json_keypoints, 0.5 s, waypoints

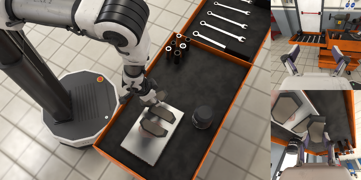R 465 -387 876, 33 6 -94, -18 98 0, 45. L 462 328 997, 78 -63 -7, -63 -78 -2, 96. Camera 384 -814 1774, 1 47 -88, 97 -21 -10
{"right": {"points": [424.9, -394.5, 988.5, 470.6, -419.1, 875.5, 458.6, -354.8, 875.5]}, "left": {"points": [369.3, 403.1, 1005.1, 426.1, 282.9, 995.5, 498.9, 373.1, 997.7]}}

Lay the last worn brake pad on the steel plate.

{"right": {"points": [371.3, -471.0, 984.0, 396.4, -513.1, 871.0, 419.0, -462.2, 870.8]}, "left": {"points": [369.3, 403.0, 1005.0, 426.2, 282.8, 995.4, 499.0, 373.0, 997.7]}}
